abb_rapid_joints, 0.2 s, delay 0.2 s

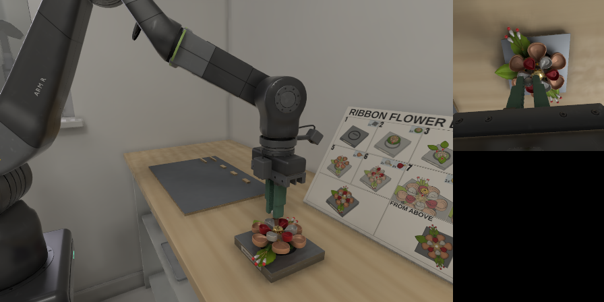R joints 17 41 77 1 63 -17, 559 -219 88, 0 1 -100, 0 -100 -1, 13. Torso joints 384. Base. Camera 247 -601 346, 45 85 -27, 88 -47 -1
MoveAbsJ [16.9,40.8,76.6,0.5,62.6,-17.1], vmax, fine, tool0;
g_MoveTo 12.6;
Set_torso [384.3];
Set_base [0.0,0.0,0.0];

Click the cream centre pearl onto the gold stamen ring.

MoveAbsJ [18.6,42.0,76.2,0.1,61.8,-18.5], vmax, fine, tool0;
g_MoveTo 0.0;
Set_base [-0.1,-0.2,0.0];
